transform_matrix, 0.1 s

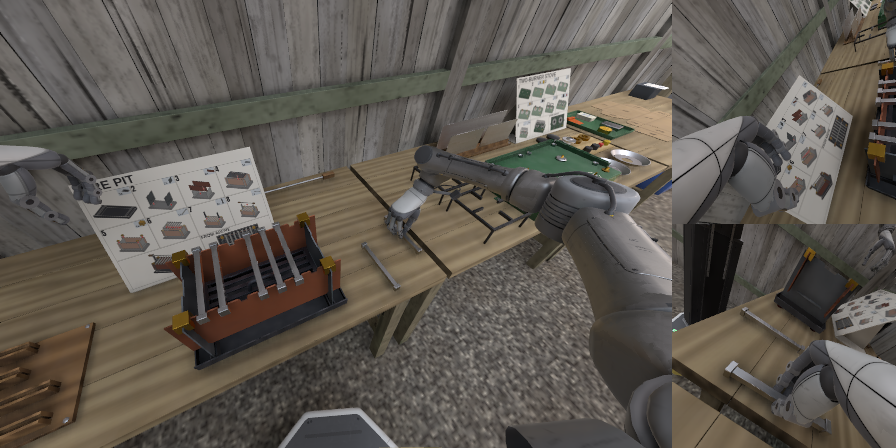R 651 -257 6, -5 -2 -100, -39 92 0, 6, tips 16 37 135, 26 59 136, 7 61 135, -11 62 131. L 497 453 299, 0 0 -100, -97 26 0, 40, tips 14 -23 134, 25 -78 135, 7 -79 136, -11 -79 131. Base. Camera 135 -4 599, 69 -5 -72, -7 -100 0
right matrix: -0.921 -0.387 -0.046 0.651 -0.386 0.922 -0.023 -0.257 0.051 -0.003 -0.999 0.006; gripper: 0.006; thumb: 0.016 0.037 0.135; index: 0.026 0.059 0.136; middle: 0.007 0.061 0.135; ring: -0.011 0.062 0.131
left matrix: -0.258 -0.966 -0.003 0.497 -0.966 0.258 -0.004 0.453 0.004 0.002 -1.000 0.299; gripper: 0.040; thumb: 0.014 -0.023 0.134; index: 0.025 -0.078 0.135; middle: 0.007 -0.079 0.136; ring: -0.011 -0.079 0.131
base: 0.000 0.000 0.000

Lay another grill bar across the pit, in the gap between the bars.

right matrix: -0.921 -0.388 -0.046 0.651 -0.387 0.922 -0.022 -0.257 0.051 -0.002 -0.999 0.027; gripper: 0.000; thumb: 0.020 0.066 0.124; index: 0.022 0.044 0.130; middle: 0.006 0.055 0.132; ring: -0.011 0.059 0.130
left matrix: -0.258 -0.966 -0.003 0.498 -0.966 0.258 -0.002 0.453 0.003 0.003 -1.000 0.299; gripper: 0.039; ring: -0.011 -0.078 0.131
